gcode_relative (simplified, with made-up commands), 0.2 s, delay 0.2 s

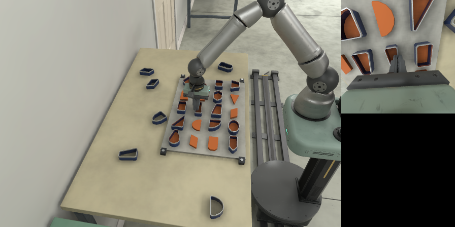R 549 50 35, 0 0 -100, 100 -7 0, 1. Base. Camera 441 1004 915, 17 -70 -69, -98 -19 -5

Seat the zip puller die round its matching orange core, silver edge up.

G91 G1 X0.1 Y0.3 Z-0.5 A0.0 B0.0 C0.0 S13.1
